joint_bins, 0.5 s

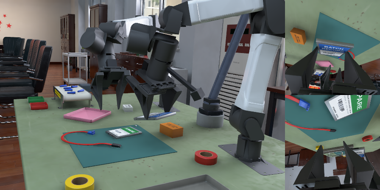R joints 41 36 64 55 62 -47, 404 68 104, -3 60 -80, -100 -8 -1, 53. L joints 12 -8 112 66 69 -56, 303 220 118, 9 -39 -92, 94 34 -5, 69. Camera 567 893 309, -30 -93 -19, -95 30 4

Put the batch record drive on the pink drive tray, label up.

91 44 241 85 137 155 254 189 158 107 78 151 217 200
